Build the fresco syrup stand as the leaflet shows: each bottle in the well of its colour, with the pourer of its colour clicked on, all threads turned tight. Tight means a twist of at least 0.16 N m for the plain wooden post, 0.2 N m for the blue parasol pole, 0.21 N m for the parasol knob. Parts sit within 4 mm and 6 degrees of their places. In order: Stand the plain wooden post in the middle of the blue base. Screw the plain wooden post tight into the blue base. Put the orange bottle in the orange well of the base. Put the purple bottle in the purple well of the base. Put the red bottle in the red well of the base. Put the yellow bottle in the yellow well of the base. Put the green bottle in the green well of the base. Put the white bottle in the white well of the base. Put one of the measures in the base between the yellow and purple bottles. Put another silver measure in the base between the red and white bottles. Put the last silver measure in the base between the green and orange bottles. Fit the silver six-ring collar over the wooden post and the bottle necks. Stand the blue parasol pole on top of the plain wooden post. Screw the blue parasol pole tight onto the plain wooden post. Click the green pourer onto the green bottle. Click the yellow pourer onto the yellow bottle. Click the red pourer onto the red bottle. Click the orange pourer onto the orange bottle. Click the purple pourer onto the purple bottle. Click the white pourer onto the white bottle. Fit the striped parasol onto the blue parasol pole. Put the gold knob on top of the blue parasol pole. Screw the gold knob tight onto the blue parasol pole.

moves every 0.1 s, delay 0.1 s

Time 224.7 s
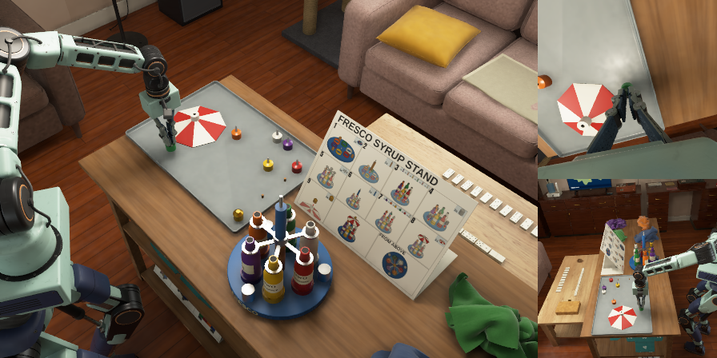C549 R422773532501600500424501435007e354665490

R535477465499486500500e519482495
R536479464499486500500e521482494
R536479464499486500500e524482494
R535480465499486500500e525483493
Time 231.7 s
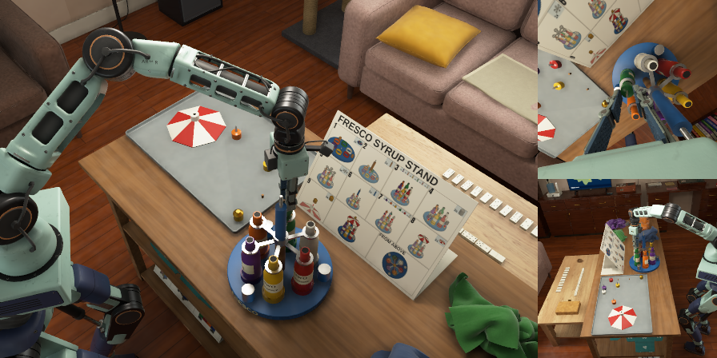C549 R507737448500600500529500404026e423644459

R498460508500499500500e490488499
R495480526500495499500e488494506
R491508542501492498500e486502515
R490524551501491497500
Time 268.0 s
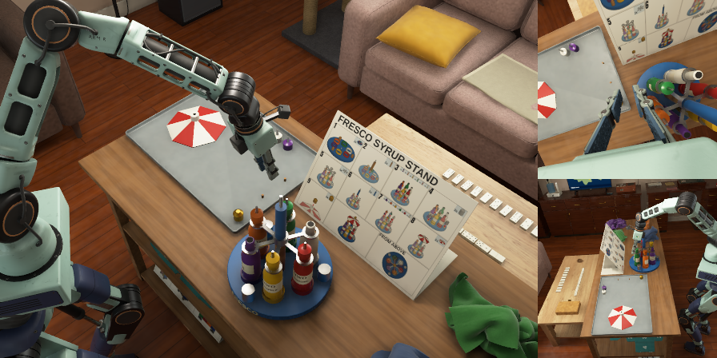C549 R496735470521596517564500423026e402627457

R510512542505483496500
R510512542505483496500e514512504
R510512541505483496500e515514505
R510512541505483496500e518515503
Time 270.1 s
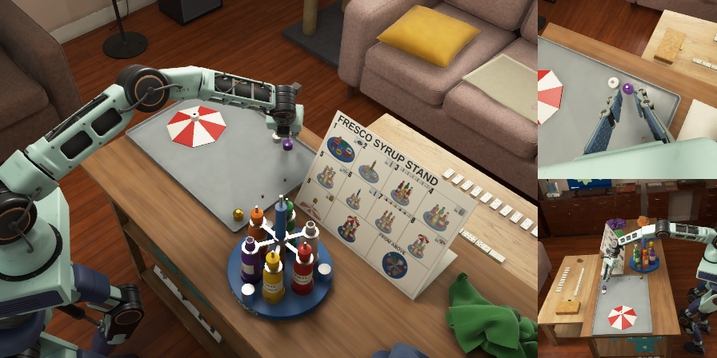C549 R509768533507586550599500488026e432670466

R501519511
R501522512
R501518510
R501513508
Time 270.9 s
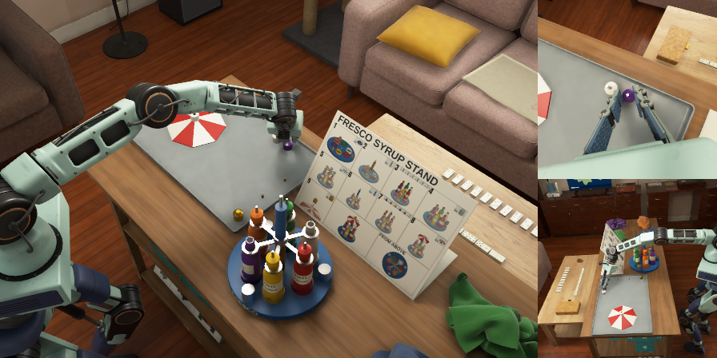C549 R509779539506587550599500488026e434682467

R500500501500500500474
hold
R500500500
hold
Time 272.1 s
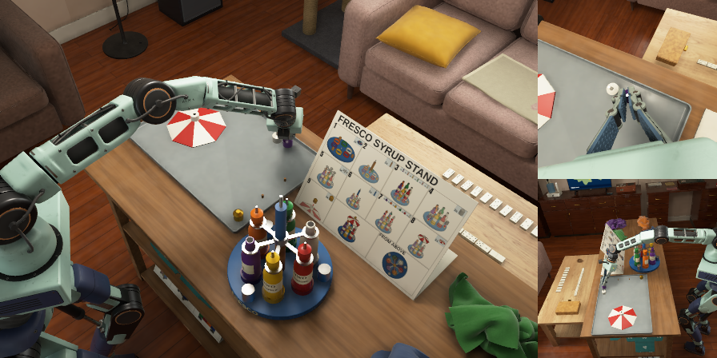C549 R509774539507586550599499487006e433677467

R483460475e482449496
R484463468499500501500e483451490
R487467461e486455485
R488470458499501501500e487460483
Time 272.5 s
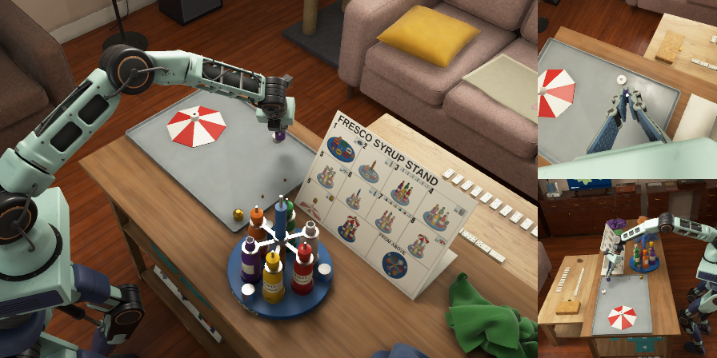C549 R502757529508586550599499487006e425655465

R489473456e488463480
R490475454e489467479
R491478453500501501500e490470478
R491479452e491473477
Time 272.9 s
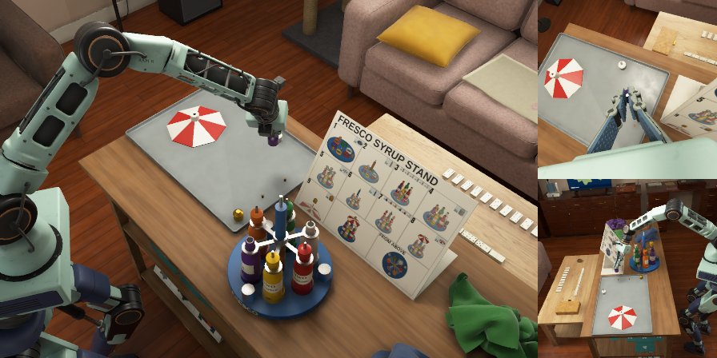C549 R498745510508586550599499486006e420638456

R492480451499501501500
R493480450
R493481450499501501500
R493482450
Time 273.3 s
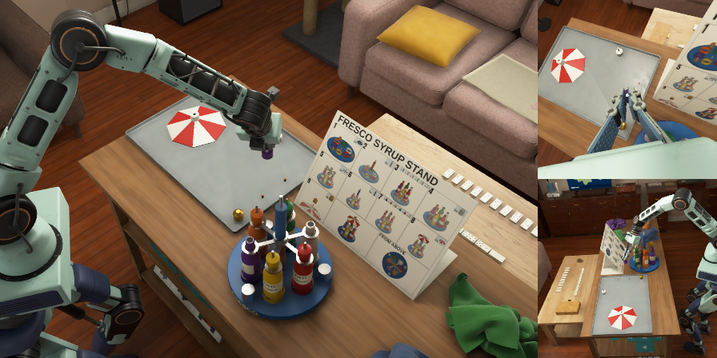C549 R494735489509586550599499484006e415626445

R493482450500501500500e491484479
R494482449
R493484451499501501500
R493485450499502501500
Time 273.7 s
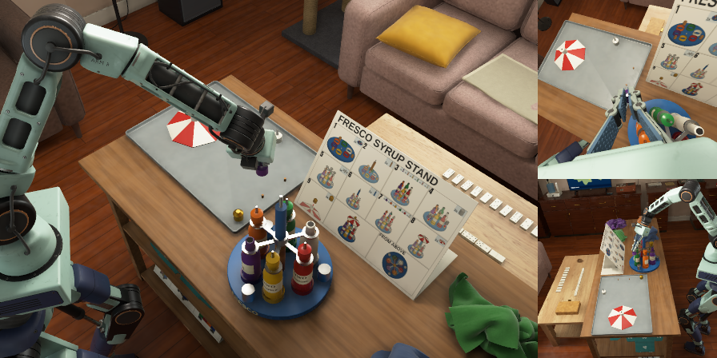C549 R491726464510586550598499482006e410616432

R493486449
R493489449500501500500
R493495449500501501500e500496486
R493500449500501501500e504499488
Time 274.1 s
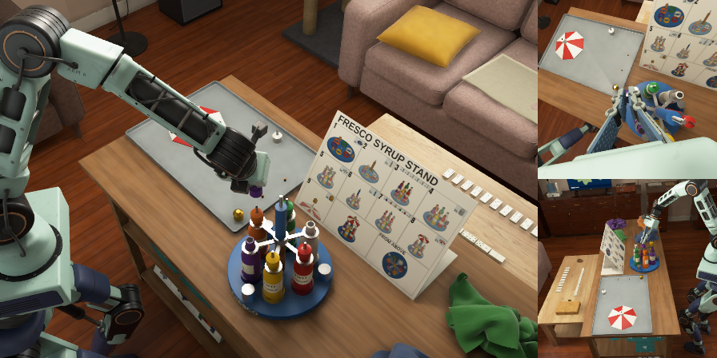C549 R488721445511586550598499480006e408613425

R494511457499501501500e510503490
R496521467499501500500e514507494
R497524481
R498521491
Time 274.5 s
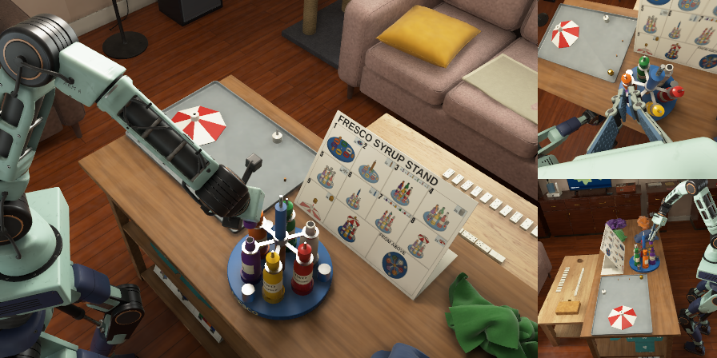C549 R485725426511586550598500478006e412614420

R500512497
hold
hold
hold
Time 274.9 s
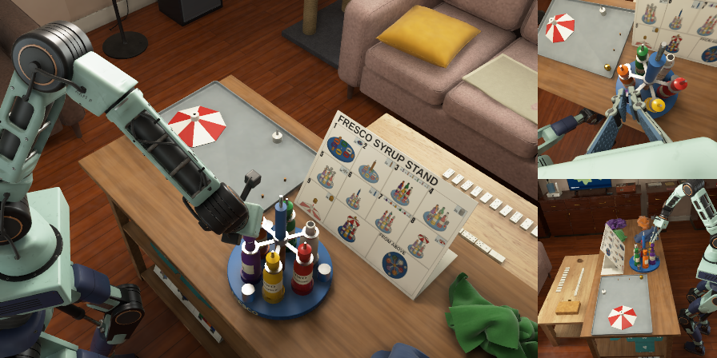C549 R485731423511586549598500478006e416616420

hold
R500502501
R499505501500500499500
R499508501
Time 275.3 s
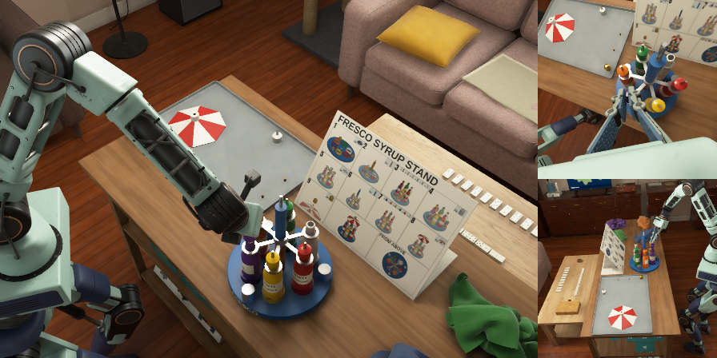C549 R485732424511586549598500478006e416616420

R500509501
R500508500
R500508500
R500508500
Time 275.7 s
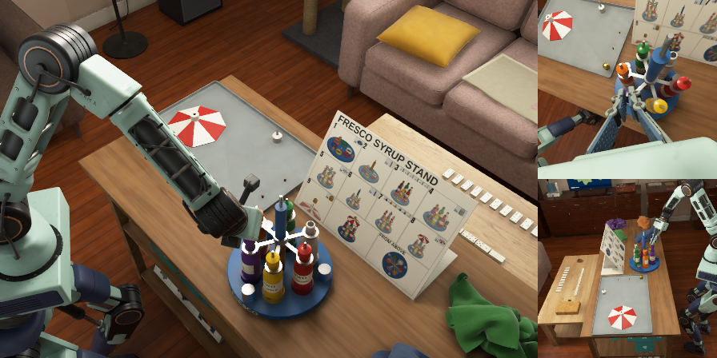C549 R485736424512586549598499478006e418618420

R500509500
R500508500
R500505500
hold
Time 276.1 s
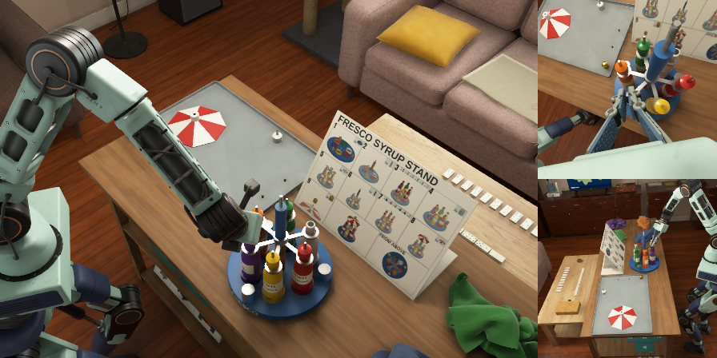C549 R485739424512586549598499478006e419619421

R500502500
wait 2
R500506501
R501510502
R501513502500500500500
R500516503
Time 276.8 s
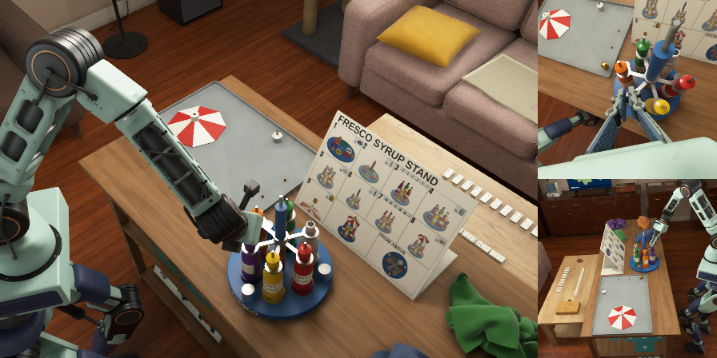C549 R485739424513586550598498478006e420619420

R500517503
R500519503
R500520503
R499519503
R499513502
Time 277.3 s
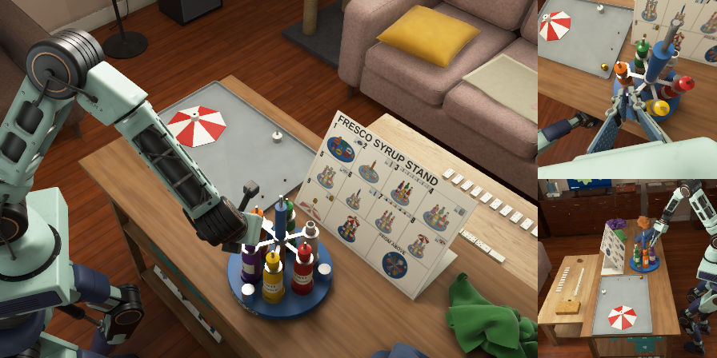C549 R485739424514585551598497478006e421620420

R499507500e501502506
R499502499
R499497499
R499496500
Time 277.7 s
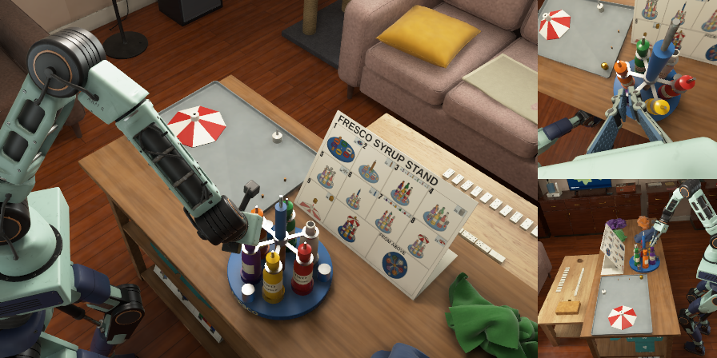C549 R485739424513586550598498478006e420619421

hold
hold
hold
hold
R500503500
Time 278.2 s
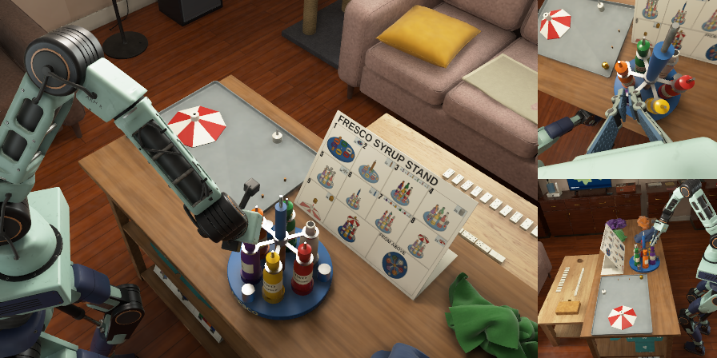C549 R485738424512586549598499478006e419619421

R500505500500500500519
hold
R500501499
hold
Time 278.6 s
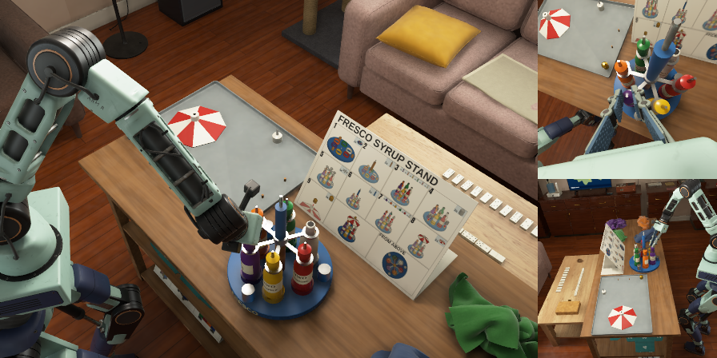C549 R485739424512586549598499478026e420619421

hold
hold
R500489500
R500479503500501500500
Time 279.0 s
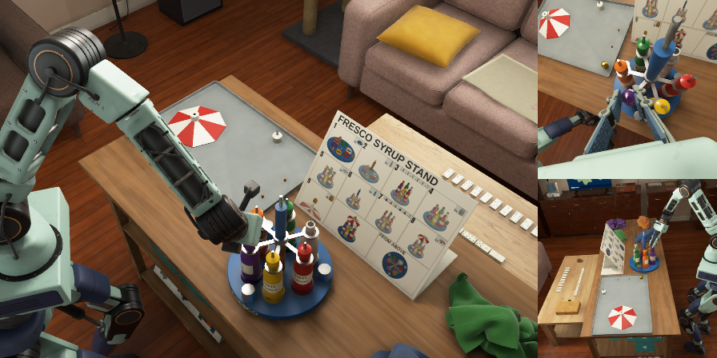C549 R485739424512586549598499478026e420619421

R501478519500503500500
R502483537499505501500
R503493548499506501500
R503501553499507500500e486498521
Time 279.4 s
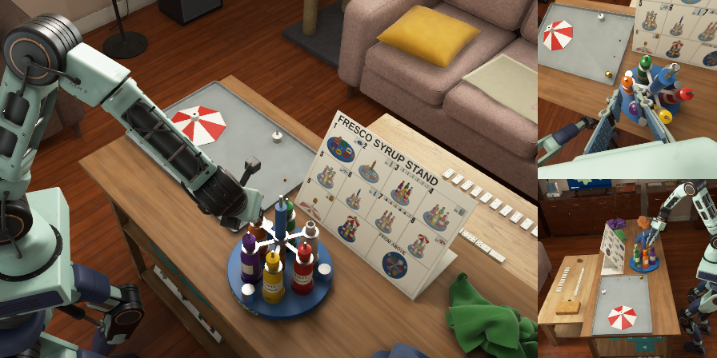C549 R486730434514587548596499473026e412615422

R504506553499507500500
R504508553499507501500
R504509552499507501500
R503509553499507500500
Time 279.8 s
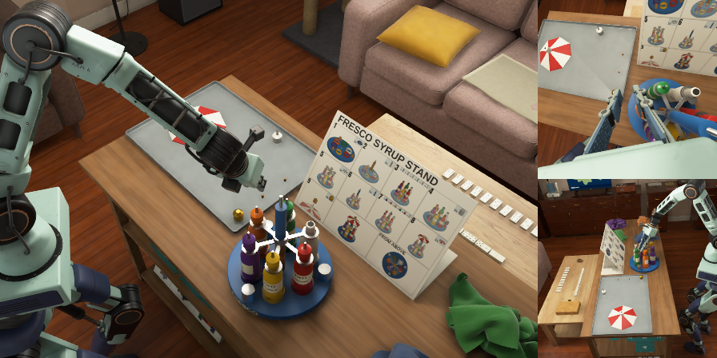C549 R487734461519588544592500461026e407615434

R503509552500507500500e495509526
R503510552500508500500
R504511553499507500500
R504511553499507500500
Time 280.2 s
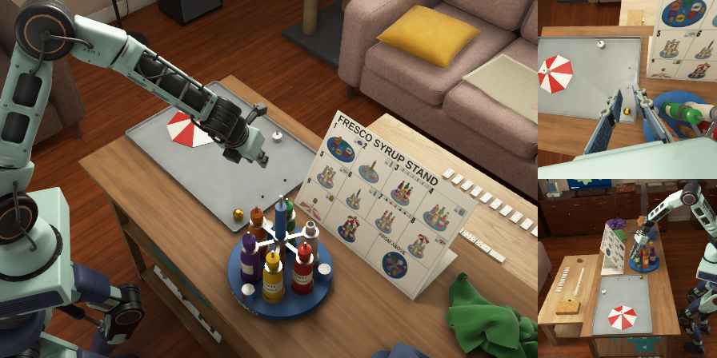C549 R488738481522589541588500452026e405619443

R503512552500507501500
R503512552500507501500e495522534
R505513551500507500500e494526536
R505515552499507500500
